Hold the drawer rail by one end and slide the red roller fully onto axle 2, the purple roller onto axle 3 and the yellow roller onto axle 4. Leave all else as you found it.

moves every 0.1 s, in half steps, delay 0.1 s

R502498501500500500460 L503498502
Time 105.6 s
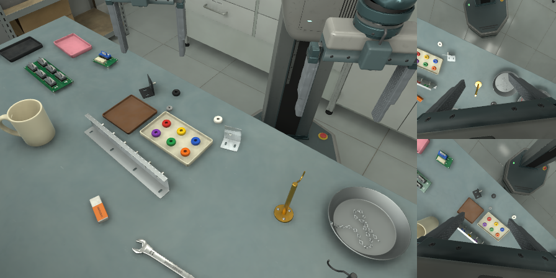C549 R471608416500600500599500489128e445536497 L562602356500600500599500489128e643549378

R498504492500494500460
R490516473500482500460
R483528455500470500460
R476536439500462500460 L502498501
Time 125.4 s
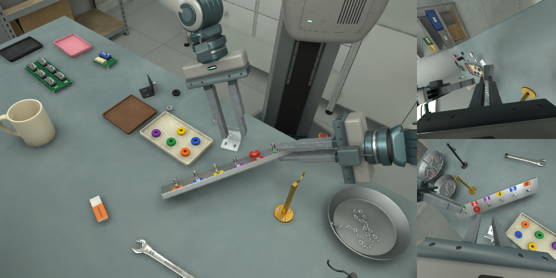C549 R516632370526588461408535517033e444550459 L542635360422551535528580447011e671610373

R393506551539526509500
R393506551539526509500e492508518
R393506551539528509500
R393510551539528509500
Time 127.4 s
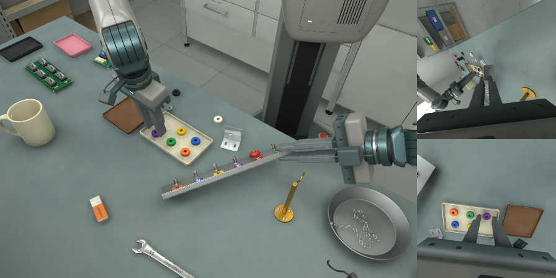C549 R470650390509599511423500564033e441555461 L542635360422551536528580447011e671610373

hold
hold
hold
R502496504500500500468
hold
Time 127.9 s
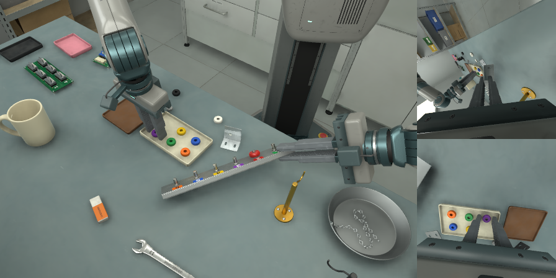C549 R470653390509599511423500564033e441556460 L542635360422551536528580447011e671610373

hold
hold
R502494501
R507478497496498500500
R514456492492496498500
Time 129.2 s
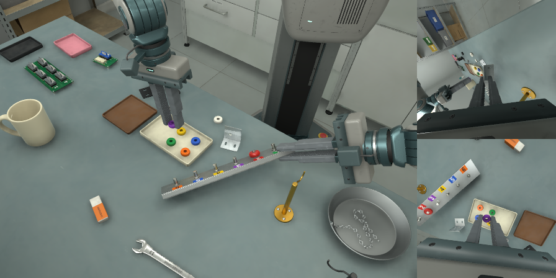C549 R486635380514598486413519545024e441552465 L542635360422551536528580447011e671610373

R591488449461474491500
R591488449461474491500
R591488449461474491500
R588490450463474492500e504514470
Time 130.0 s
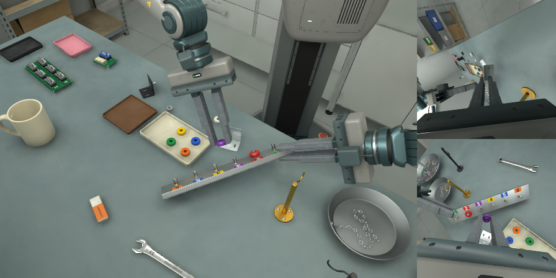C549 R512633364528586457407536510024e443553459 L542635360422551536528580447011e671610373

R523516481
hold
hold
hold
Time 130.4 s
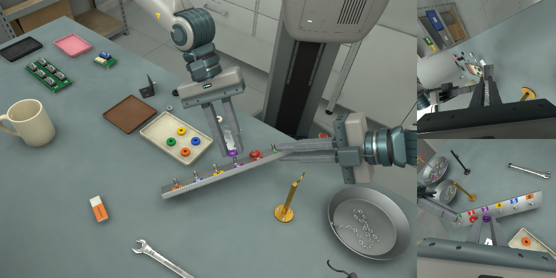C549 R517636360532582453408538505024e444553454 L542635360422551536528580447011e671610373

R502500501
R501502498500498500500
R501504498
R503502499
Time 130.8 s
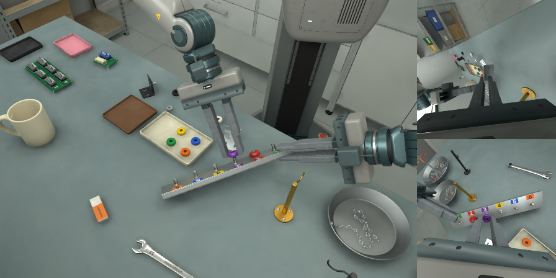C549 R517636359532582453408538504024e444553454 L542635360422551536528580447011e671610373

R504502500
hold
R503500499
R503500499
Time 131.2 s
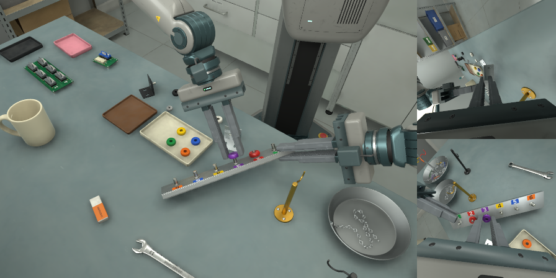C549 R517637359532582453408538504024e444554453 L542635360422551536528580447011e671610373

R503500499
R504502500
hold
hold
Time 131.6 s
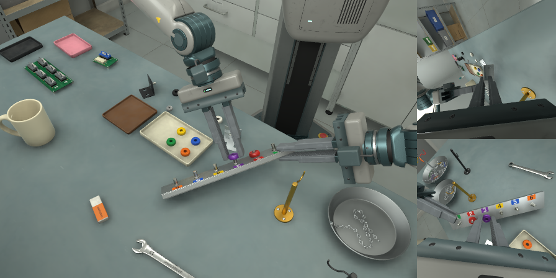C549 R517637359532582453408538504024e445554453 L542635360422551536528580447011e671610373

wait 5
R502498504
hold
hold
R503500502
R505504499
R507508497
R508508495500500500500
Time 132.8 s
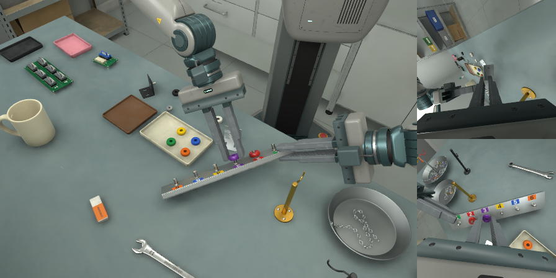C549 R518638358532582453408538504024e445554452 L542635360422551536528580447011e671610373

R507508497
R505506499
R504504500
R503502502500500500500
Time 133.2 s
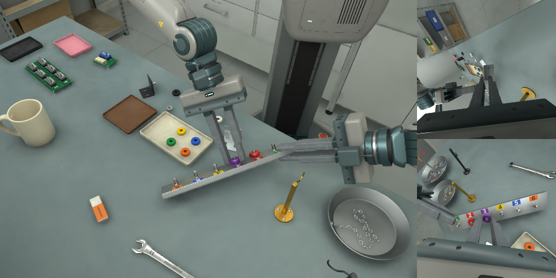C549 R518639357532582453408538504024e445554451 L542635360422551536528580447011e671610373

R503500502
hold
hold
R503500502500500500510
R503500502500500500509
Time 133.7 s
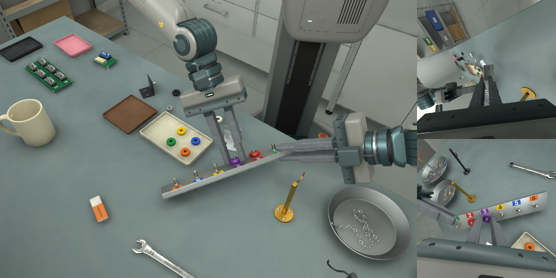C549 R518639357532582452408539504024e445554451 L542635360422551536528580447011e671610373

hold
hold
R499488509
R493476519
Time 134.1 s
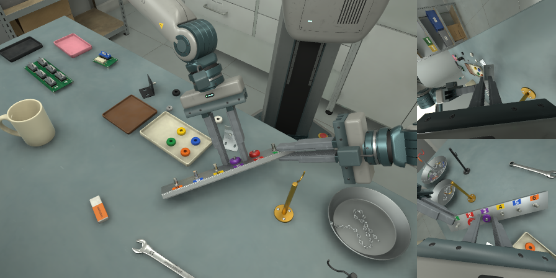C549 R518640357532582452408539504034e445554451 L542635360422551536528580447011e671610373

R484464535504502500500
R471460548511506502500
R462466556519512504500
R454482559526518506500
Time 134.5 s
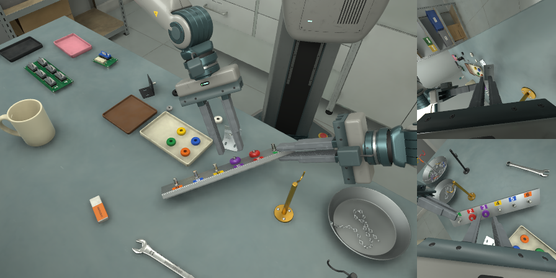C549 R515635363531583454408538507033e443553456 L542635360422551536528580447011e671610373

R449494558534522506500e499490518
R446504556535526507500
R446506556538526506500
R446506559537526508500
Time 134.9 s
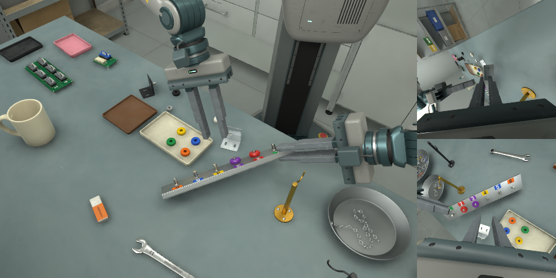C549 R505634373522592468409532527033e442552462 L542635360422551536528580447011e671611373

R446506559539526509500
R446506559539526509500
R446510559539526509500
R449514555537526508500
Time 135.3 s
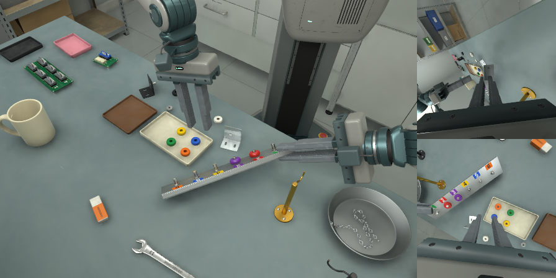C549 R496636382515598486413520546033e443549463 L542635360422551536528580447011e671610373

R452522553537526508500
R458532547535524507500
R467540541531522507500
R474544531525516505500
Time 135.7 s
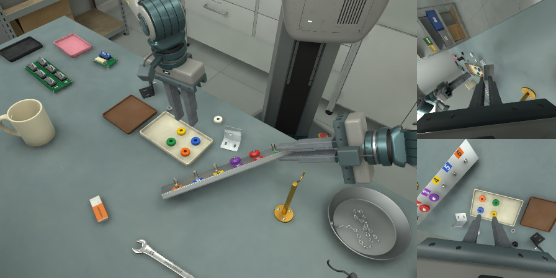C549 R489640389511599502419508559033e444548461 L542635360422551536528580447011e671610373

R482536522518512506500
R490522513
hold
hold
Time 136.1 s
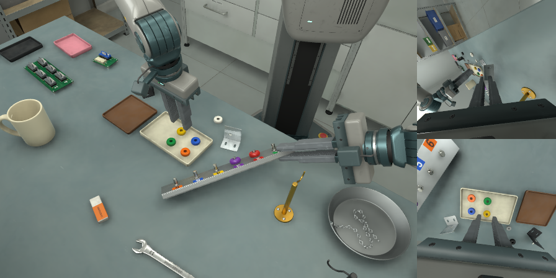C549 R486645392509599511423500564033e445548457 L542635360422551536528580447011e671610373

hold
R503498502
hold
R503508502
R502524501
R502536501
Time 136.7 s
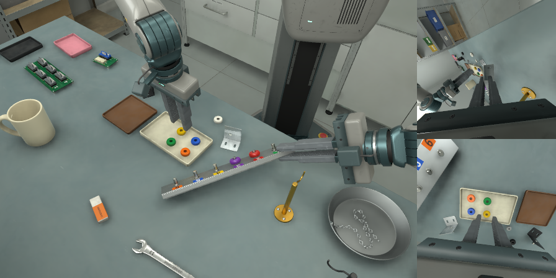C549 R486646392509599511423500564033e445548457 L542635360422551536528580447011e671610373

R501538503
R501530503
hold
hold
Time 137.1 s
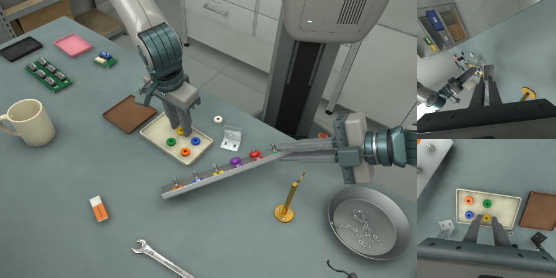C549 R486653392509599511423500564033e445551455 L542635360422551536528580447011e671610373

hold
R503498502
hold
R503498502500500500468
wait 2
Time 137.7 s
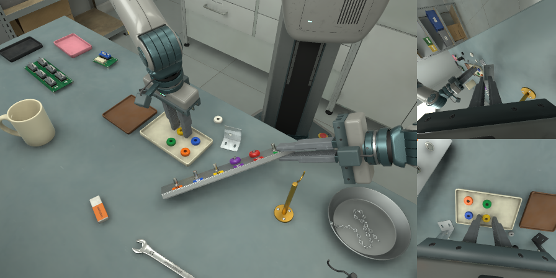C549 R486653392509599511423500564024e445551455 L542635360422551536528580447011e671610373

hold
R502494501
R505474496496498500500
R509450489489494498500
R516426477479486497500
